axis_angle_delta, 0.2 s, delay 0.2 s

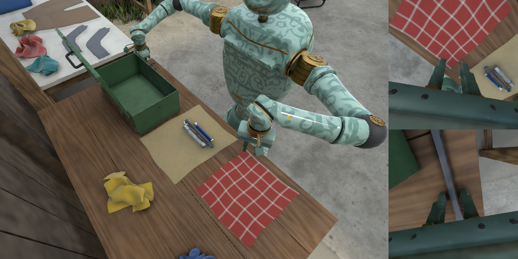R 380 -587 12, 1 0 -100, -2 -100 0, 28. L 433 303 198, -2 1 -100, 50 -87 -2, 28. Base. Camera 826 496 863, -36 -47 -81, -78 62 -2

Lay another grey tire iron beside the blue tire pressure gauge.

right position: -0.1 0.0 0.0; rotation: 0.92 0.38 0.05 0.1; gripper: 0.0
left position: 0.0 0.0 0.0
base: 0.0 0.0 0.0
